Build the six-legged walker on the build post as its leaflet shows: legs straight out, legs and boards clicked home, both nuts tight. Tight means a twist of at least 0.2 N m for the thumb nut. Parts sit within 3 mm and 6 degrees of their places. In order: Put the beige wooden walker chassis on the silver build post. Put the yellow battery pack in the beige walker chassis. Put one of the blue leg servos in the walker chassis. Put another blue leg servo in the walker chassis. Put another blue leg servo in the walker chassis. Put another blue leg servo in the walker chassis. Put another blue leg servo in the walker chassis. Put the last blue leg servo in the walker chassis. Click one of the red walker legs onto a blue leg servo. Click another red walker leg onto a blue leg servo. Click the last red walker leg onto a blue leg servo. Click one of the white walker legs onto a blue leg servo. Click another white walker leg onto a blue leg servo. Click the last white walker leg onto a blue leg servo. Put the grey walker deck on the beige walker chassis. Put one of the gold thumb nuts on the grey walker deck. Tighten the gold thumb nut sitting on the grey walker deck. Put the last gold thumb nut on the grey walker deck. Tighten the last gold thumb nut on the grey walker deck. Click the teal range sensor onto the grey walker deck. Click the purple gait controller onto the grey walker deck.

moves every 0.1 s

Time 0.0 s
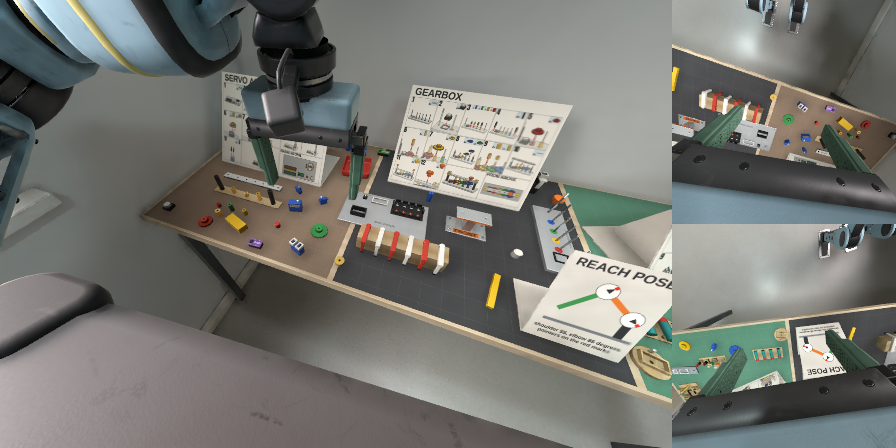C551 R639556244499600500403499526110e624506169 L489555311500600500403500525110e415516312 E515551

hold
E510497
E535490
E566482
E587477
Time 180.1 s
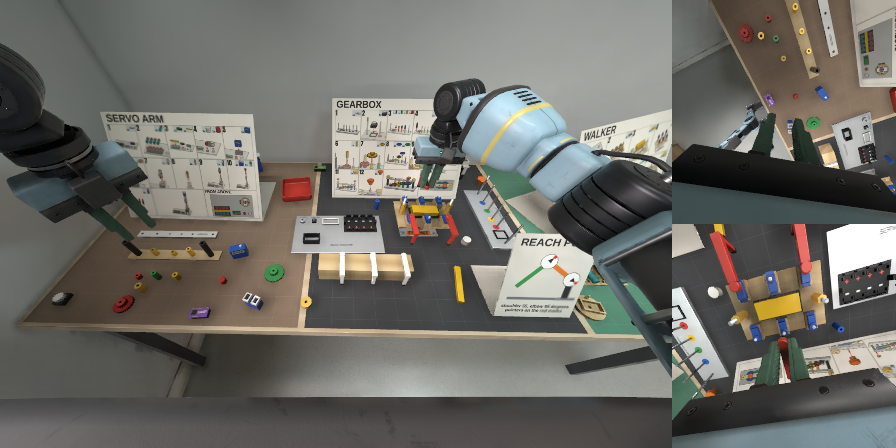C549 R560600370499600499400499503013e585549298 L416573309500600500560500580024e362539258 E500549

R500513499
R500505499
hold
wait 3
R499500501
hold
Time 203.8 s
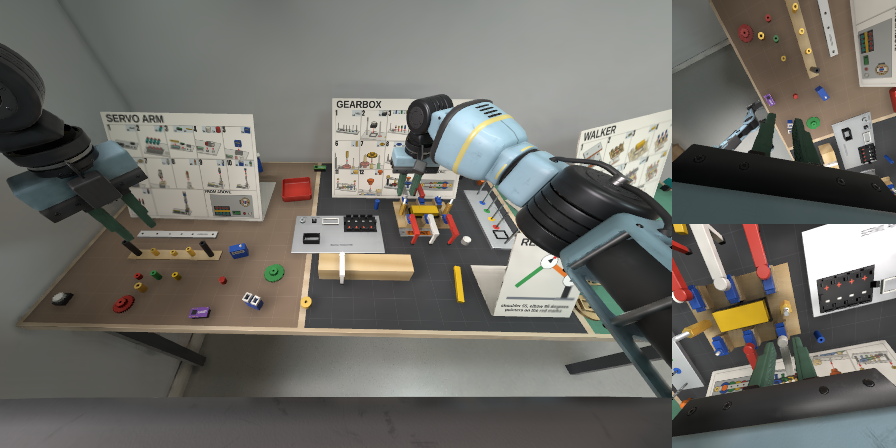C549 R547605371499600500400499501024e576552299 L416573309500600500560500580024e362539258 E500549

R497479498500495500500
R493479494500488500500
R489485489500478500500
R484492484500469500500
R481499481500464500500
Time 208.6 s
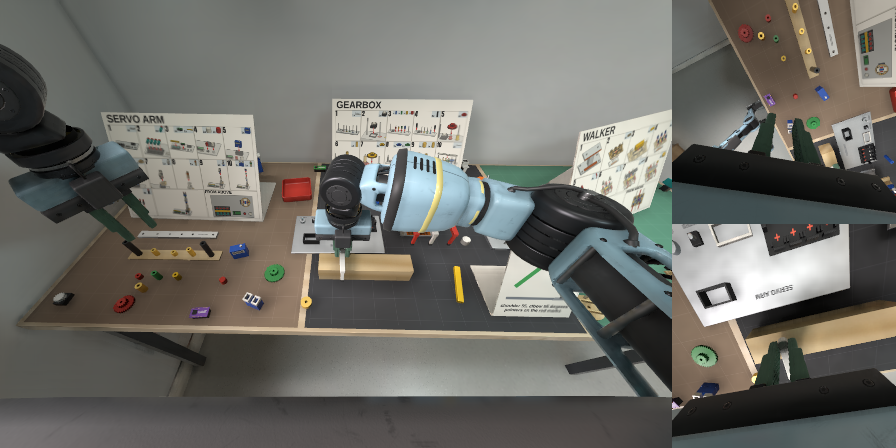C549 R502612325500600500600500497013e574558299 L416574309500600500560500580024e362540258 E500549

R501460501500501500500
R502457501500504500500e503475503
R508464505500511500500
R515474510499519500500
R522484515499527500500
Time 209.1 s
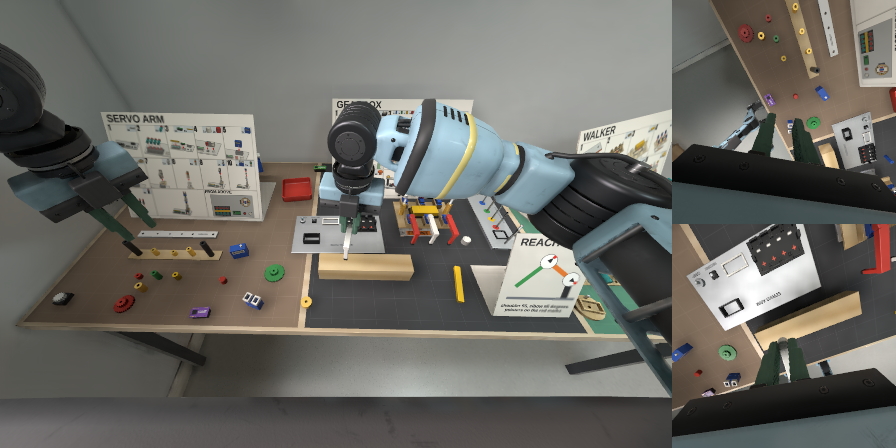C549 R507593328500600500597500476013e577548300 L416573309500600500560500580024e362539258 E500549

R526492518500534500500
R528496518500537500500
R529497518500537500500e517497496
R529497519501537499500e515496496
R529497519500537499500e513497496
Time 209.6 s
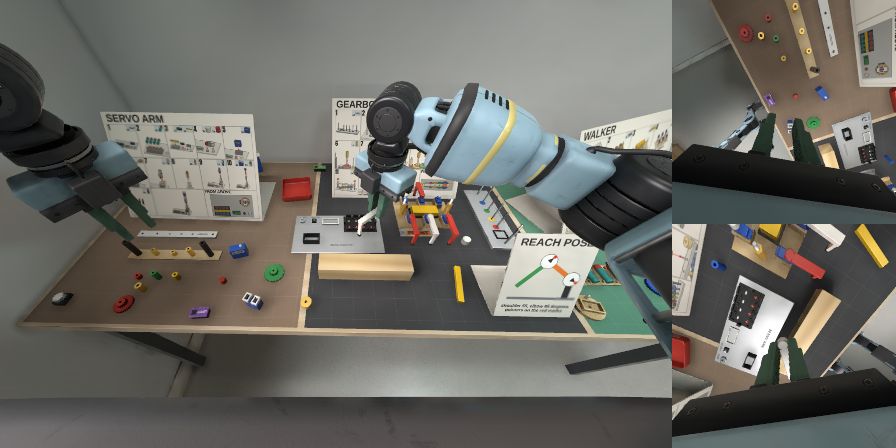C549 R522591338500600500558500419013e586546297 L416573309500600500560500580024e362539258 E500549

R529497519500537500500e512499496
R529497519500537500500e512498496
R528497519500537500500
R528497518501537500500
R529496518501537500500
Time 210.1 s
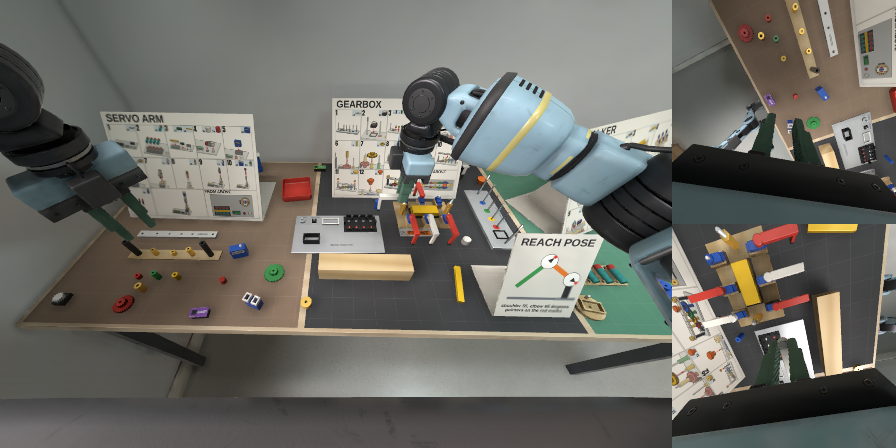C549 R536589347500600500497500400013e592545295 L416573309500600500560500580024e362539258 E500549

R529497519500537500500
R528497519500537500500e504496498
R528497519500537500500e504494498
R529496519501537500500
R529497518500537500500
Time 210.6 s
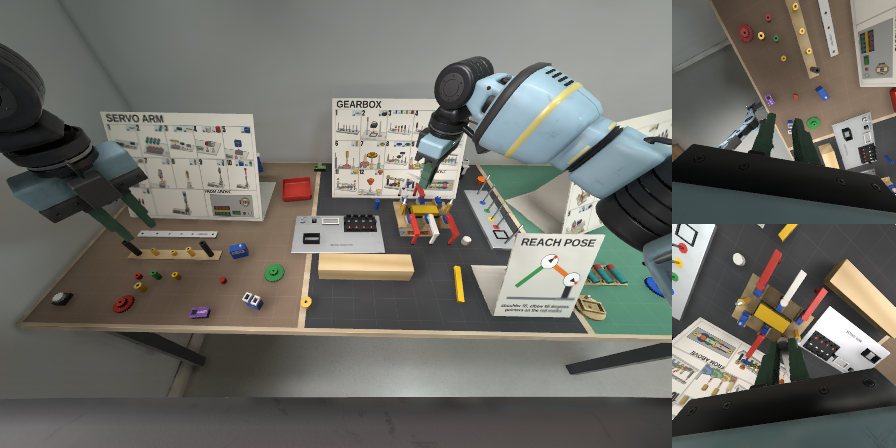C549 R554587359499600500427499432013e595544294 L416573309500600500560500580024e362539258 E500549

R528496518500537500500
R528497518501537499500
R527499518501536499500
R525503517500533500500
R520514513500525500500
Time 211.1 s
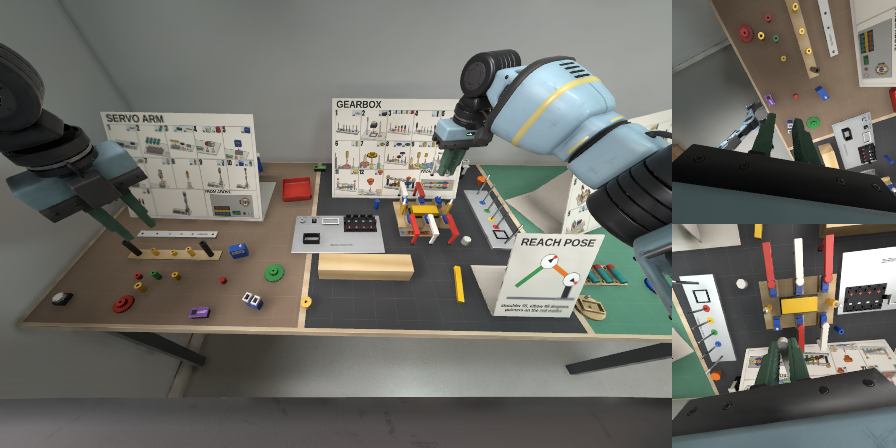C549 R569587369499600500400498492013e591543296 L416573309500600500560500580024e362539258 E500549

R513524508501516500500
R507531504501508499500e501511499
R502531502
R500524500500501500500
R500514499
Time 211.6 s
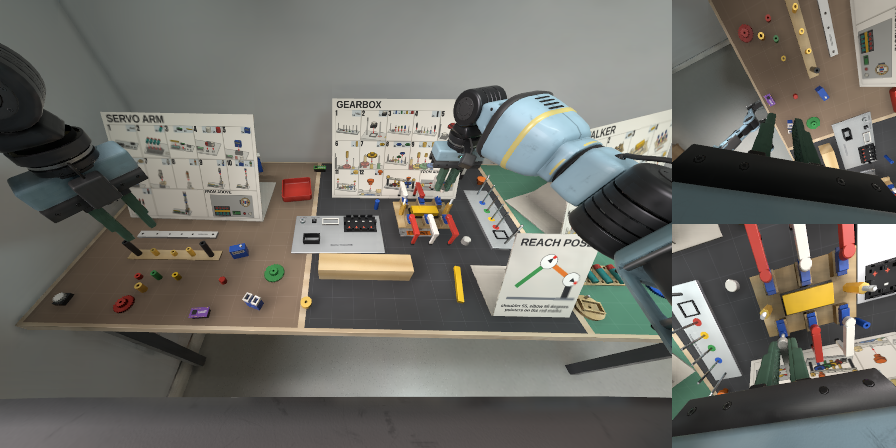C549 R571602370499600500400499504013e591549296 L416573309500600500560500580024e362539258 E500549

R500505500
hold
hold
R500503500
R500505500
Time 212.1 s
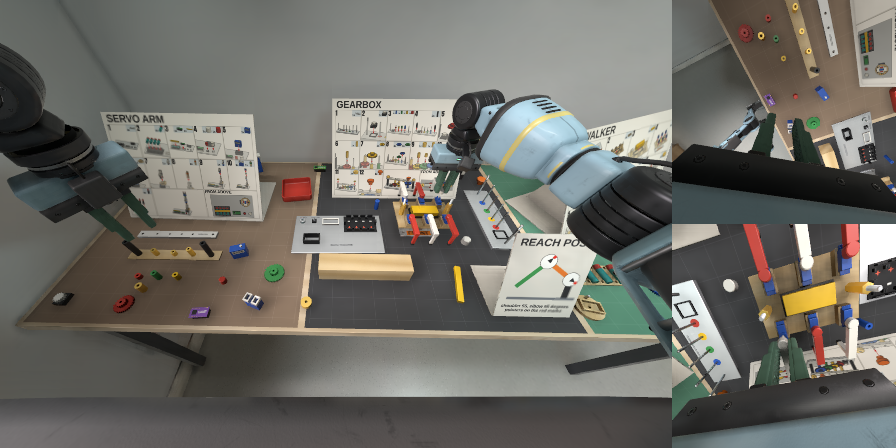C549 R571603370499600500400499503013e591550296 L416573309500600500560500580024e362539258 E500549

R500507501
R500508501500499500500
R499509500
R499508500
R500505500
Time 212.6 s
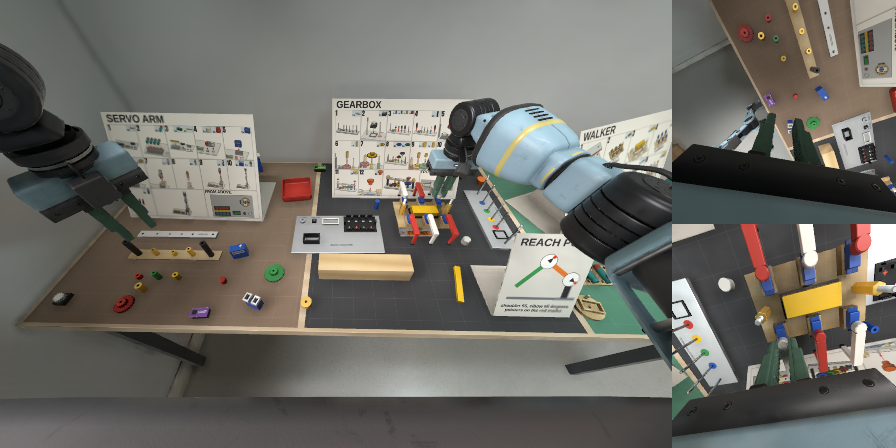C549 R571607371499600500400499503013e590552296 L416573309500600500560500580024e362539258 E500549

R500504500
R500504500
hold
R500500500
R500497500
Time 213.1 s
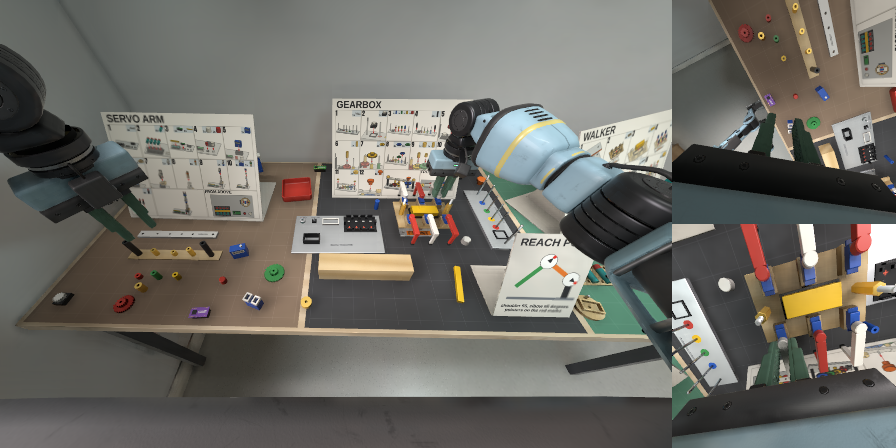C549 R571607371499600500400499503013e590552296 L416573309500600500560500580024e362539258 E500549

R500496500
R500497500
hold
hold
R500502500
R500504500
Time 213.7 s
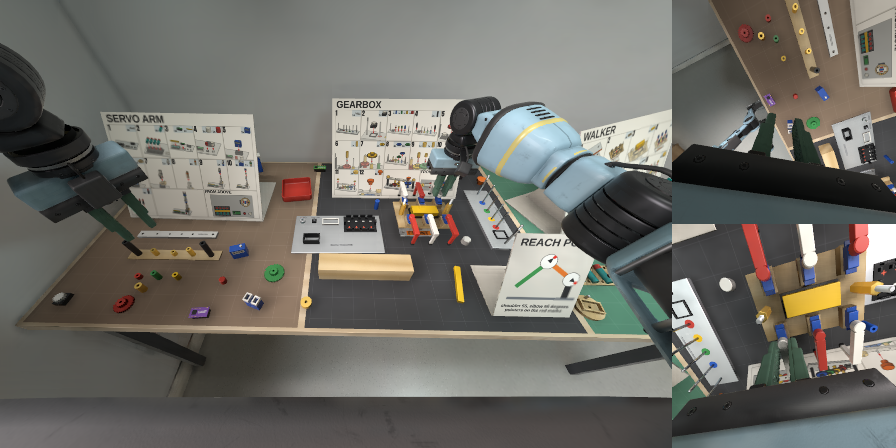C549 R571607371499600500400499503013e590551296 L416573309500600500560500580024e362539258 E500549

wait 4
R500501500
hold
hold
R500501500500500500514
R500501500500500500511
hold
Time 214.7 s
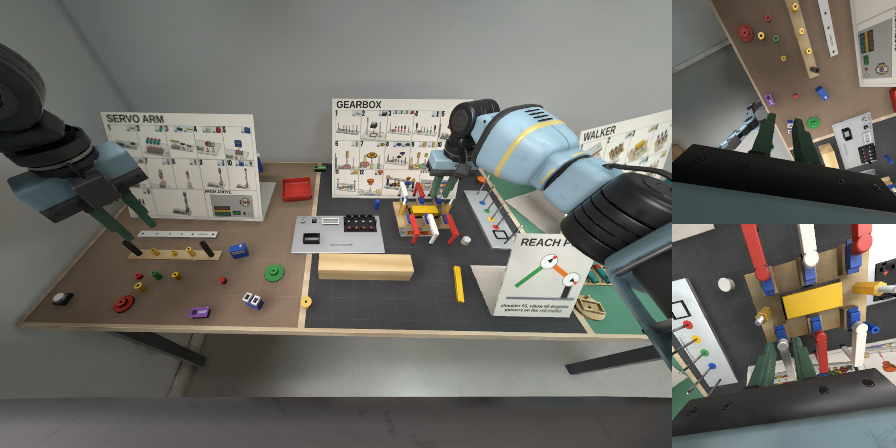C549 R571607371499600500400499503024e590552296 L416573309500600500560500580024e362539258 E500549

hold
R500498500
R500494500
R500487499
R501478496
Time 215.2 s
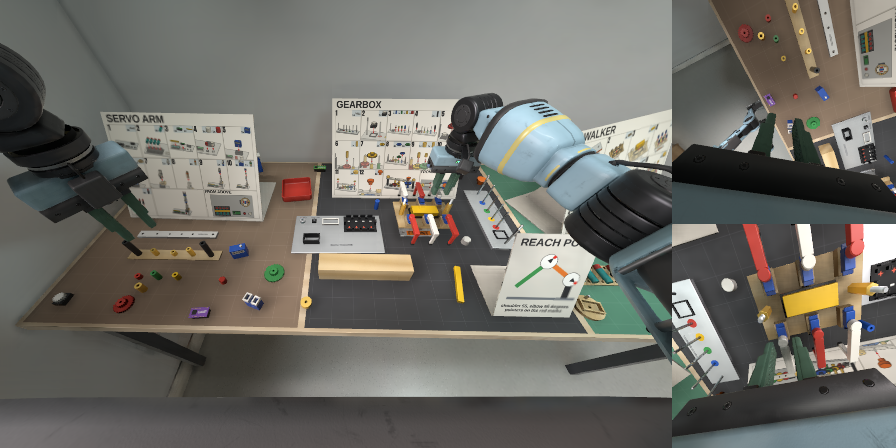C549 R571605370499600500400499502024e591551295 L416573309500600500560500580024e362539258 E500549

R502473489
R504473478e529489488
R505476468e538491481
R506480460
R507483455
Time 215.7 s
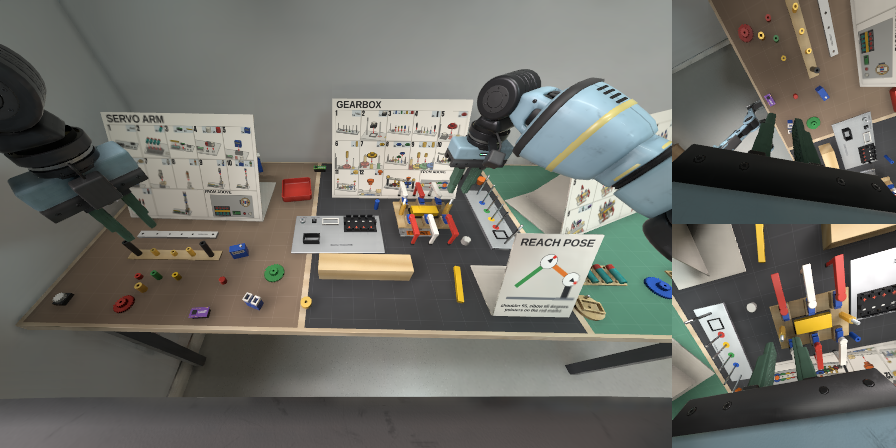C549 R573591357499600501400499502024e607546288 L416574309500600500560500580024e362540258 E500549

R507483454499501501500
R507483453
R506484453499500501500e530494472
R506484454
R507483454
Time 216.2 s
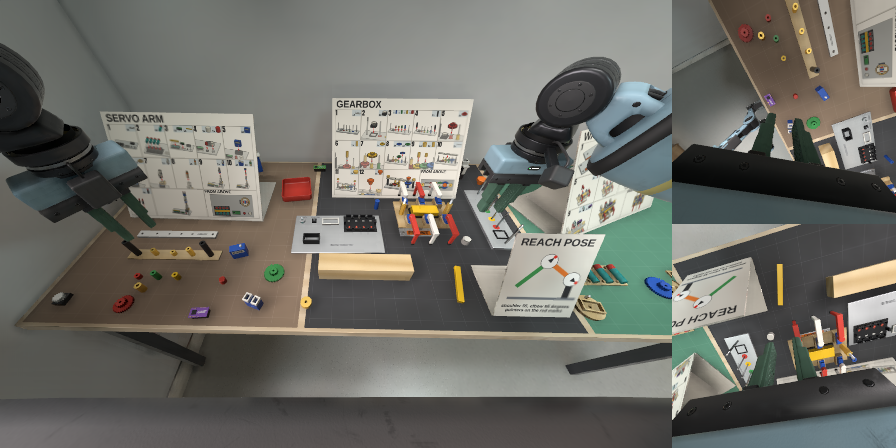C549 R577581331499600501400499503024e625544272 L416573309500600500560500580024e362539258 E500549

R507483455
R506484458
R505487465
R503491476
R502495486
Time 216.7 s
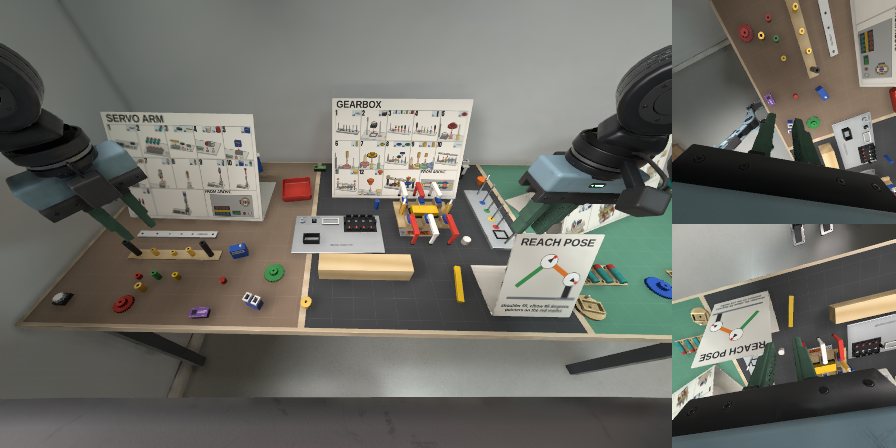C549 R580574311499600501400499503024e634542259 L416573309500600500560500580024e362539258 E500549

hold
hold
hold
hold
B500498500
B500495500
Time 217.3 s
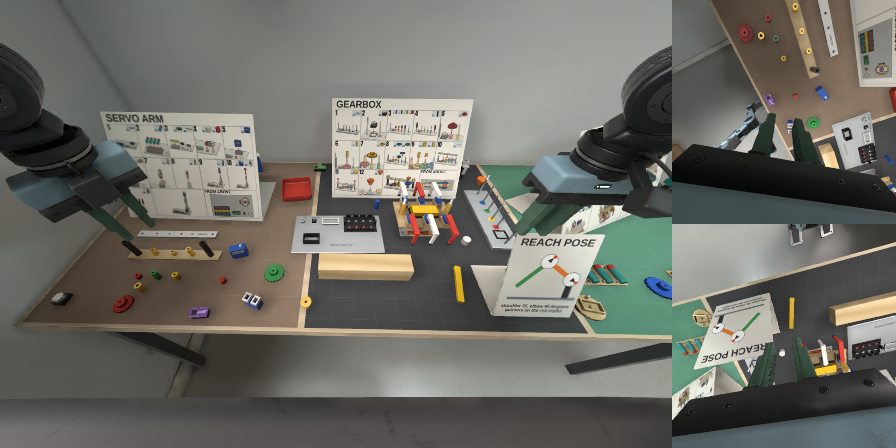C549 R580573309499600500400499503024e634542259 L416573309500600500560500580024e363539258 E500549

B500492500
B500490500
B500488500
B500486500
B500484499
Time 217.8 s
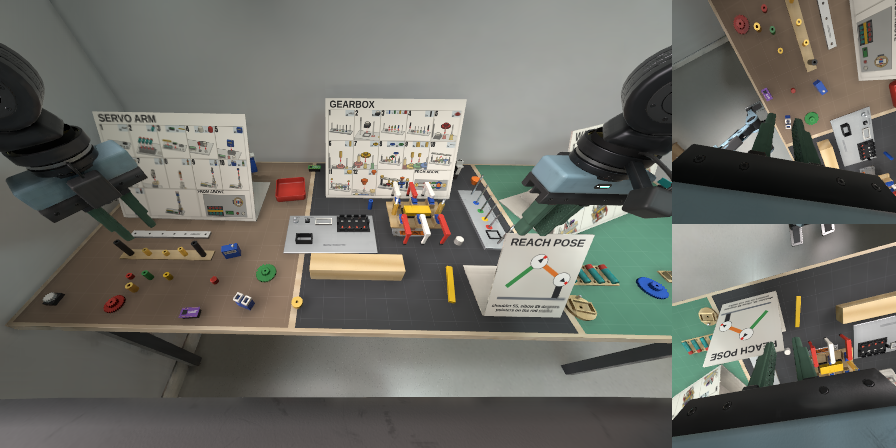C549 R580573309499600500400499503024e634542259 L416573309500600500560500580024e363539258 E500549

B500481499
B499479499
B499477500
R500500499 B500475500
B500473499
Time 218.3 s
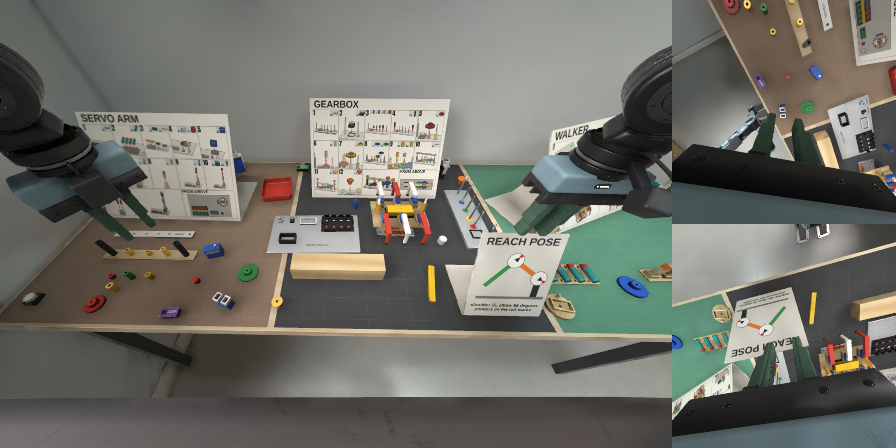C549 R580573309499600500400499503024e634542259 L416573309500600500560500580024e363539258 E500549

B500472499
B500470499
B499469499
B499467499
B500466499
